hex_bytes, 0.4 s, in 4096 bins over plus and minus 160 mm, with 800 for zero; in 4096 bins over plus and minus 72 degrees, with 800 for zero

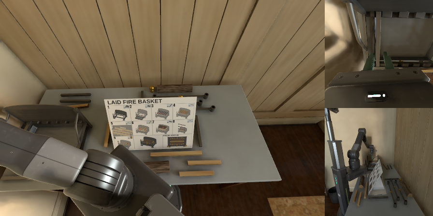R -710 659 282, 1 100 0, 99 -1 13, 26. Base. Camera 810, 0 83 55, 100 0 0

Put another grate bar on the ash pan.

4948167A980480E4A2B8C800800800
